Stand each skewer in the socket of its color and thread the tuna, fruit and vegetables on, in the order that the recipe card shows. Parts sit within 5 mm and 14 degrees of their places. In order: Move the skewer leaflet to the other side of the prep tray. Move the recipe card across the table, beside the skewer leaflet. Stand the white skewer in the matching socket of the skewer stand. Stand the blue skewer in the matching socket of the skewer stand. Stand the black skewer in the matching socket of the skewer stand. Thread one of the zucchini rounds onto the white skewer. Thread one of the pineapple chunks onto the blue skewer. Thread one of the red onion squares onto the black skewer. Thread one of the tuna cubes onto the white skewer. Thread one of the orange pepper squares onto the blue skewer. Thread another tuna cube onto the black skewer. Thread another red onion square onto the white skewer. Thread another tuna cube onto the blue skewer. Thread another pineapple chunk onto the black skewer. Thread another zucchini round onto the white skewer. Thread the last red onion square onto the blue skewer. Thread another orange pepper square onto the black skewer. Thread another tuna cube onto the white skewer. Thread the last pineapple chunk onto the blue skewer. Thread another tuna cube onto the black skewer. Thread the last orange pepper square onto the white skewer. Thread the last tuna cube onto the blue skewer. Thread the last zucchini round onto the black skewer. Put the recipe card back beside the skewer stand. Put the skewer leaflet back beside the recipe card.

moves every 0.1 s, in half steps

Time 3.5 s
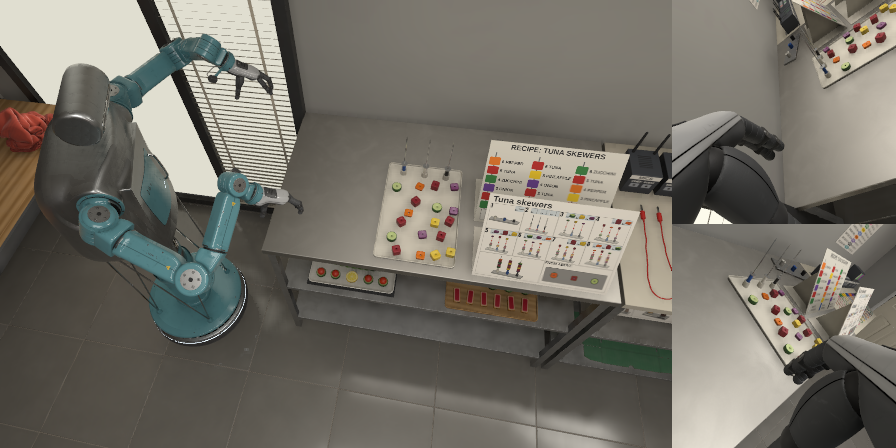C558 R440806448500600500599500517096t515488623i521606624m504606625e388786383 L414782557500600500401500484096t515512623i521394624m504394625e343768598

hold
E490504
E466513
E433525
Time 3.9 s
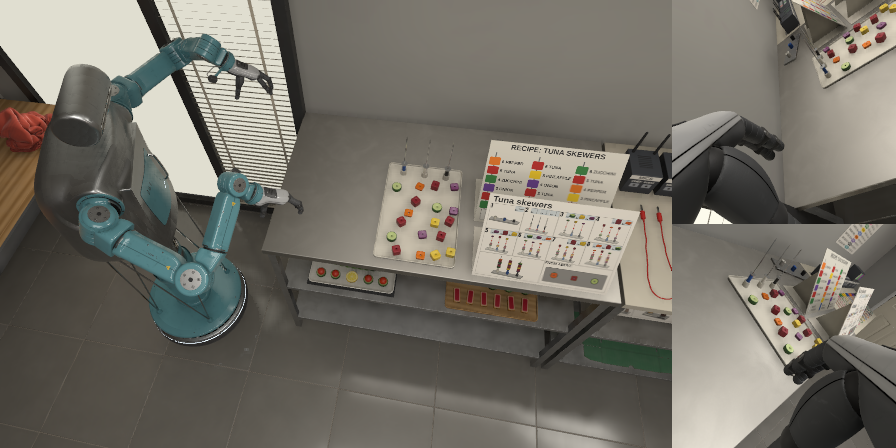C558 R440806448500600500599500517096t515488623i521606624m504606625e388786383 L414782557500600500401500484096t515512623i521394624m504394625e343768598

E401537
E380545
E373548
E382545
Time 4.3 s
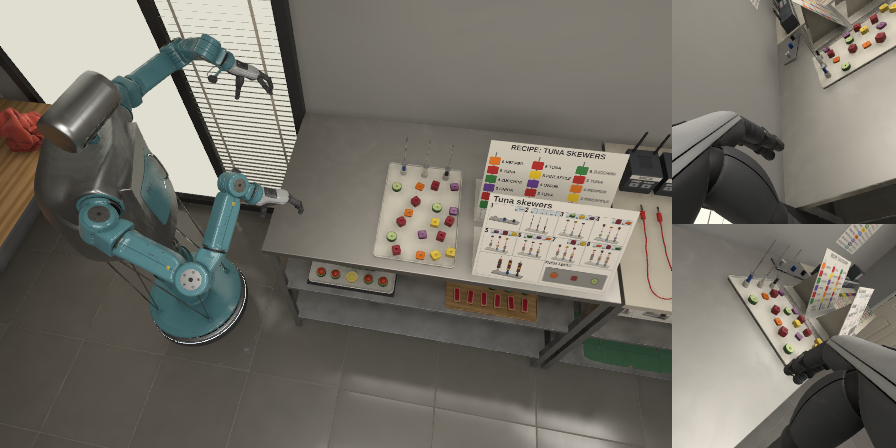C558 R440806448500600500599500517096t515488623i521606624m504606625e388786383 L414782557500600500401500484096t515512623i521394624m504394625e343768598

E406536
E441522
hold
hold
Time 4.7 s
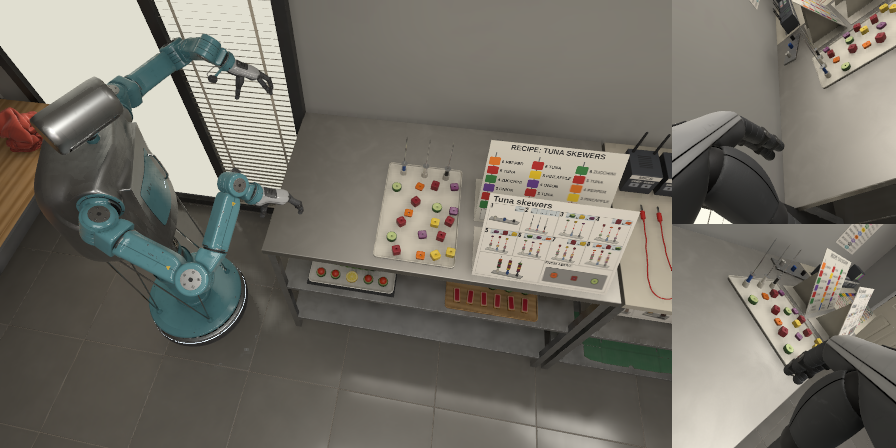C558 R440806448500600500599500517096t515488623i521606624m504606625e388786383 L414782557500600500401500484096t515512623i521394624m504394625e343768598

hold
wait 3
E501500
E515495
E542485
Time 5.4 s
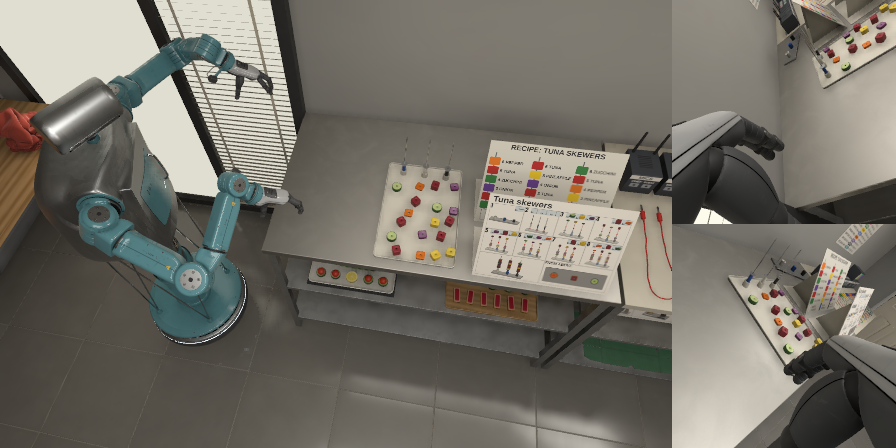C558 R440806448500600500599500517096t515488623i521606624m504606625e388786383 L414782557500600500401500484096t515512623i521394624m504394625e343768598

E576472
E606461
E625454
E630453
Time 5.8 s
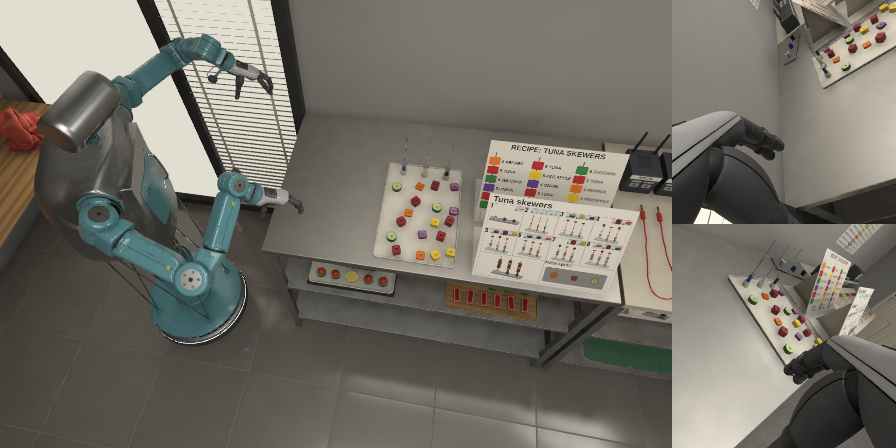C558 R440806448500600500599500517096t515488623i521606624m504606625e388786383 L414782557500600500401500484096t515512623i521394624m504394625e343768598

E620457
E595465
E561478
hold
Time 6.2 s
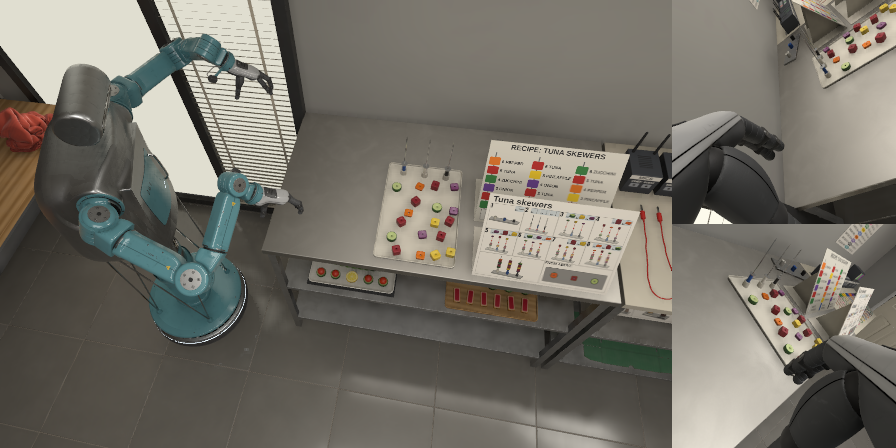C558 R440806448500600500599500517096t515488623i521606624m504606625e388786383 L414782557500600500401500484096t515512623i521394624m504394625e343768598

hold
hold
hold
hold
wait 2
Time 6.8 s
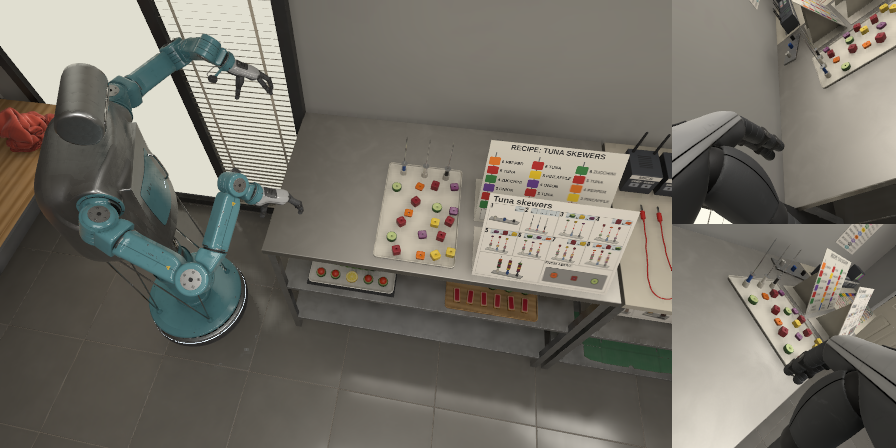C558 R440806448500600500599500517096t515488623i521606624m504606625e388786383 L414782557500600500401500484096t515512623i521394624m504394625e343768598

B501497500
B502491501
B504483502
B505475503
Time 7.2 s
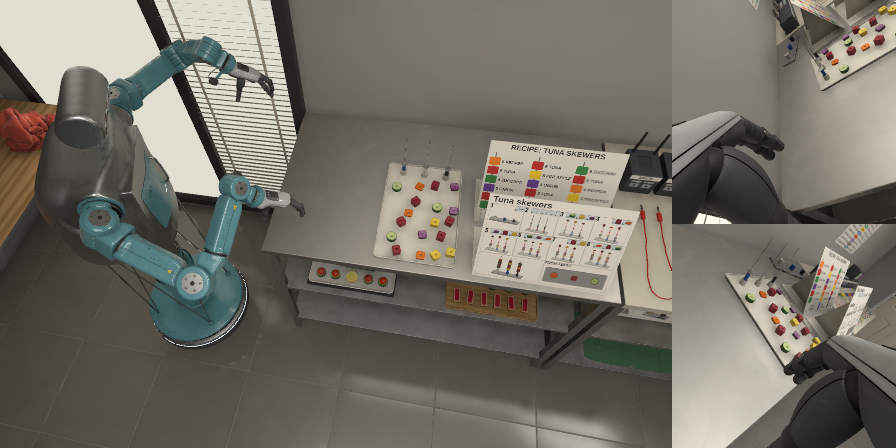C558 R442806444500600499599500517096t515488623i521606624m504606625e390786380 L415782553500600500401500483096t515512623i521394624m504394625e344768595

B507468504
B509461505
B510455506
B511449507
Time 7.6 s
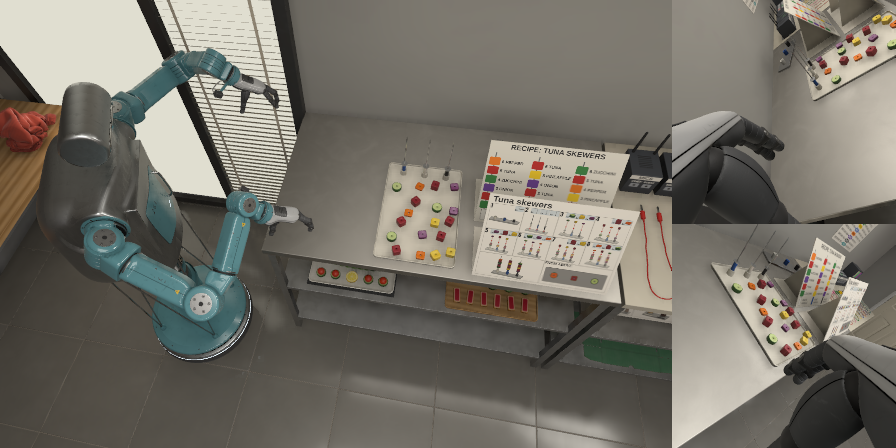C558 R450806429500600499598500519096t515488623i521606624m504606625e398786365 L421782538500600500402500482096t515512623i521394624m504394625e348768579

B513445507
B514441507
B514437508
B515435508
